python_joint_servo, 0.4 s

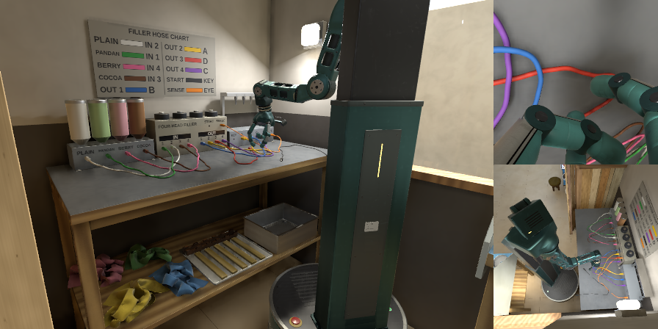R joints -44 8 88 -17 -95 -97, 308 257 68, -29 25 -92, -70 60 38, 35, tips 0 29 107, 21 12 153, -21 12 152. Torso joints 792. Base. Camera -894 522 298, 95 -17 -25, -17 -99 1
arm.servo_j([-0.776, 0.139, 1.544, -0.304, -1.657, -1.686])
arm.gripper.move(0.035)
arm.move_thumb(0.000, 0.029, 0.107)
arm.move_index(0.021, 0.012, 0.153)
arm.move_middle(-0.021, 0.012, 0.152)
torso.move(0.792)
base.move(0.000, 0.000, 0.000)

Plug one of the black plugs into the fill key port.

arm.servo_j([-0.864, 0.149, 1.508, -0.345, -1.614, -1.707])
arm.move_index(0.020, 0.012, 0.153)
arm.move_middle(-0.020, 0.012, 0.152)
